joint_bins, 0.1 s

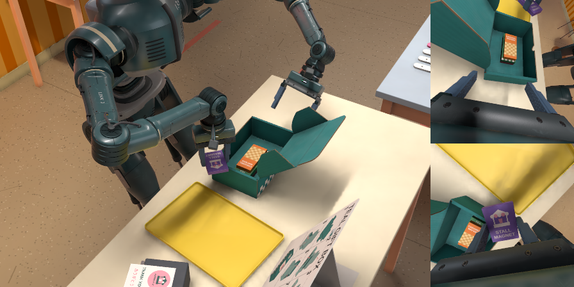R joints 83 44 -95 120 -99 84 -60, 373 -146 123, 0 0 -100, -69 -72 0, 58. L joints 83 51 -102 90 130 -58 -73, 459 151 119, -15 -66 -73, -99 9 11, 104. Torso joints 381. Base. Camera 989 -1040 1179, -42 61 -68, 84 54 -3

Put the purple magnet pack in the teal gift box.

127 119 129 122 128 129 147 129 128 128 128 128 128 128 128 241 128 128 128 128
